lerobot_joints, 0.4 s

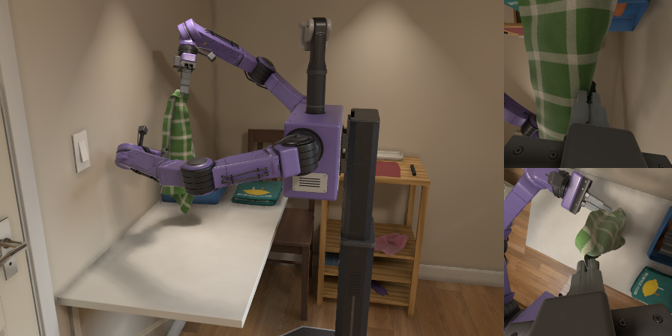R joints 129 18 86 61 -6 -122 63, 517 -33 1287, 2 34 -94, 50 -82 -28, 2. L joints 81 32 97 67 136 77 -114, 591 13 1061, -15 -96 -23, 98 -18 12, 5. Torso joints 741. Base. Camera -71 1509 1526, 21 -93 -31, -98 -22 0
{"right_j1.pos": 128.8, "right_j2.pos": 18.2, "right_j3.pos": 86.1, "right_j4.pos": 61.2, "right_j5.pos": -6.4, "right_j6.pos": -121.6, "right_j7.pos": 63.4, "right_grip.pos": 3, "left_j1.pos": 80.8, "left_j2.pos": 32.1, "left_j3.pos": 97.4, "left_j4.pos": 66.6, "left_j5.pos": 135.9, "left_j6.pos": 77.2, "left_j7.pos": -113.9, "left_grip.pos": 6, "t1.pos": 741.0, "forward.pos": 0.0, "left.pos": 0.0, "turn_left.pos": 0.0}

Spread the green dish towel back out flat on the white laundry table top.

{"right_j1.pos": 129.3, "right_j2.pos": 17.6, "right_j3.pos": 85.9, "right_j4.pos": 59.9, "right_j5.pos": -5.3, "right_j6.pos": -122.7, "right_j7.pos": 63.5, "right_grip.pos": 0, "left_j1.pos": 81.3, "left_j2.pos": 32.2, "left_j3.pos": 97.5, "left_j4.pos": 66.9, "left_j5.pos": 135.9, "left_j6.pos": 77.2, "left_j7.pos": -113.2, "left_grip.pos": 0, "t1.pos": 785.2, "forward.pos": 0.0, "left.pos": 0.0, "turn_left.pos": 0.0}
